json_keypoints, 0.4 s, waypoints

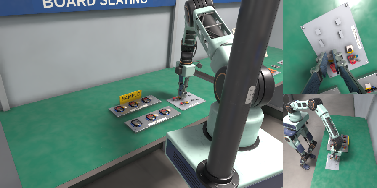R 611 -228 836, 0 0 -100, -100 -6 0, 17. Base. Camera -343 435 1413, 82 -35 -46, -39 -92 3
{"arm": {"points": [610.7, -227.9, 955.9, 629.3, -226.7, 835.9, 592.3, -228.9, 835.9]}, "base": [0.0, 0.0, 0.000]}

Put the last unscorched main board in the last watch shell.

{"arm": {"points": [593.1, -192.8, 996.0, 609.1, -191.8, 876.1, 577.5, -194.0, 876.0]}, "base": [-0.1, -0.1, 0.000]}
